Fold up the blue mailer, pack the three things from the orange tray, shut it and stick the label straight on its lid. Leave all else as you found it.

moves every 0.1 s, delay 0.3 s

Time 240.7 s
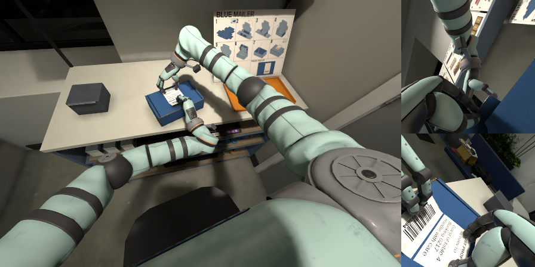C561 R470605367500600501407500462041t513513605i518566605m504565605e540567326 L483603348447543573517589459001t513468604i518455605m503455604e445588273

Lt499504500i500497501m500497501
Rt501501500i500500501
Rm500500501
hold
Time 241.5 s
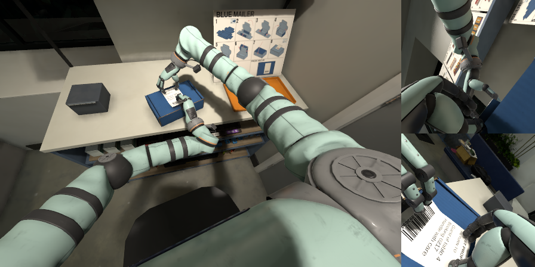C561 R470605367499600500407499462041t513513605i518566606m504566605e540567325 L483603348447543573517590459016t513476604i518448606m503448605e445588273

Ri500499500m499501501 L502497495t499499500
Rt500502500 L503496494
Rt500502499i499499499 L503496493t500498500
L503497494
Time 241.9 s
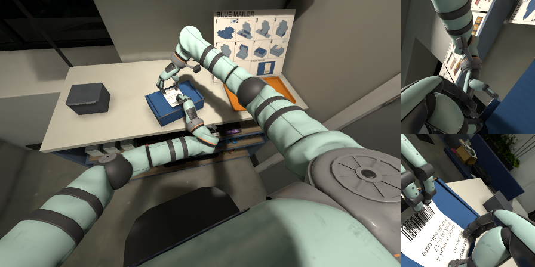C561 R470605367499600501407499462041t513512605i519566606m504565605e540567325 L483603347446544572517589459015t513476605i518448606m503448605e445588273

L503497494
Ri500501500 L504496492
Rm500502501 L505496490
L507496488
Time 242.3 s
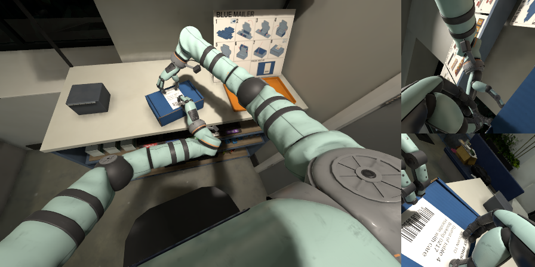C561 R470605367499600501407499462038t513514604i518565605m503565605e540567326 L485602345447544572517589459013t512474605i518448606m503448605e445589272

L508495487e503502498
L504496491
Rt500499501
hold
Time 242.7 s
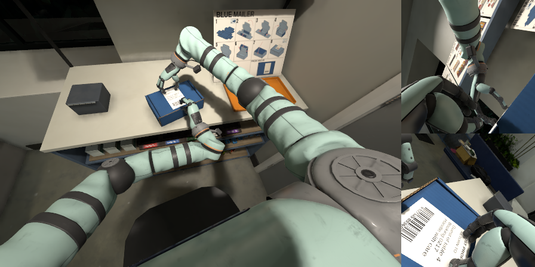C561 R470605367498600501407499462039t513514604i518565605m503565605e540568325 L488600340447544572517589459013t512474605i518448606m503448605e446591270

Rt500498501
R500502500m500503502 L500498499t500502500i500497500m500497500
R498501504 L503494494t500508500i500492500m500492500
R497500505 L506490489t500513500i500487500m500487500
R501500497m500503501 L506489489t500514500i500487500m500487500
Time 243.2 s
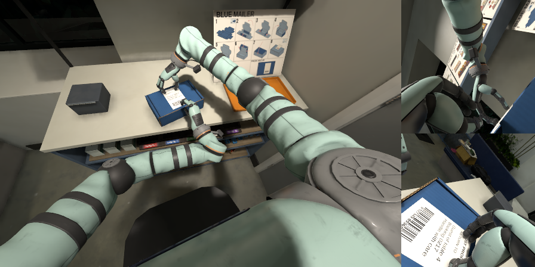C561 R470605367499600501407499462038t513515604i518565605m503565605e540567326 L488600339447543573517590459013t512474605i518448606m503448605e446591270

R508501487 L505490491m500491500
R512501481 L505491491
R513501480 L505491490
R512501480m500500501 L505491490
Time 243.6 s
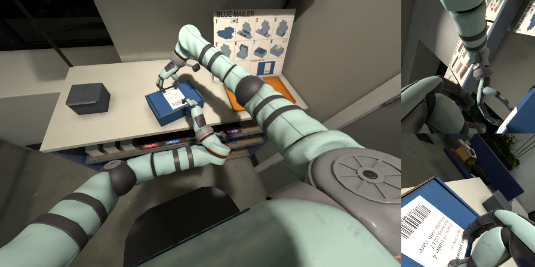C561 R470605368499600500407499462040t513513605i518565605m503566606e539567325 L491597335447544572517589458036t512485605i518436606m503436605e447592269

R511502480 L504491491
R511502480m500499500 L504491492
R512502481m501499500 L504491492
R512502481 L505491491
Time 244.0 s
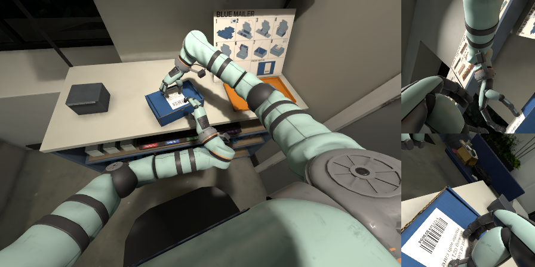C561 R475605360499600501407499462041t513513605i518565605m503568606e550572324 L493593331447544573517589459045t512490605i518432606m503432605e448593268

R511499482 L504491492
R507490489m501500500 L502494495
R504479498499501499500
R508471506499505499500m500499500
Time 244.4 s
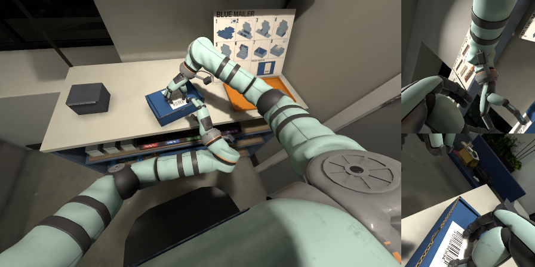C561 R479606352499600501407499463041t513513605i518565605m503566605e559575322 L495590328447544572517589458045t512490605i518432606m503432605e450594267

R516467512500509500500m499500500
R523466516500512500500
R526468518500514500500
R522474515500512500500
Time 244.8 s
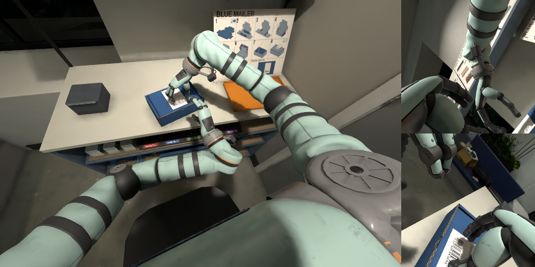C561 R483598351500600500406500466041t513513605i518565605m504566606e563571323 L496589327447544572517589459045t512490605i518432606m503432605e451594267

R515481511500508500500
R507489505
R501496500500501500500
hold
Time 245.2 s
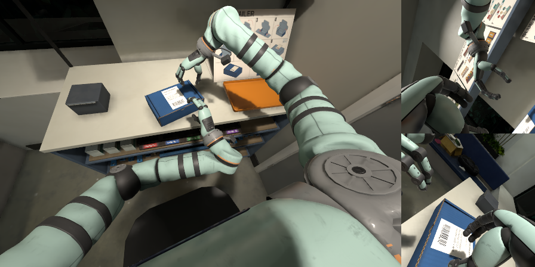C561 R493585358499600501401499484041t513513605i518565605m503566606e572563324 L496589327447543573517589459045t512490605i518432606m503432605e450594267

hold
hold
hold
L500498498
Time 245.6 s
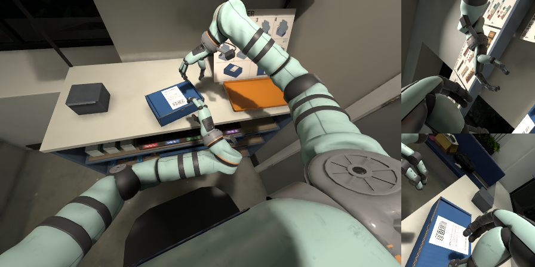C561 R495583360499600501401499487041t513513605i518565605m503566606e573561324 L496589327447544572517589459045t512490605i518432606m503432605e450594267

hold
hold
hold
hold
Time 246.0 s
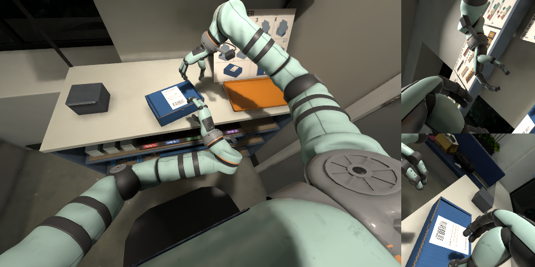C561 R495583360499600501401499487041t513513605i518565605m503566606e573561324 L496589327447544572517589459045t512490605i518432606m503432605e451594267

hold
hold
hold
hold
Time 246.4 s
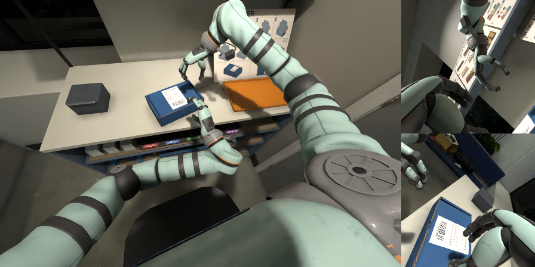C561 R495583360499600501401499487041t513513605i518565605m503566606e573561324 L496589327447544572517589459045t512490605i518432606m503432605e451594267

done
